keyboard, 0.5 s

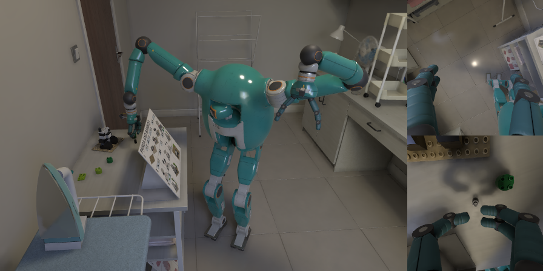R -411 813 1441, 1 100 -1, 23 0 97, 17, tips 0 -18 129, 12 17 130, -12 16 131. L 340 466 922, -10 98 -20, -89 0 46, 126, tips 0 75 145, 12 -74 147, -12 -74 147. Base. Camera 1618, 0 49 87, 100 1 0

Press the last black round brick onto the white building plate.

R> a4 f41 s1 z4 thumb 0 -2 0 index 0 1 0 middle 0 2 0
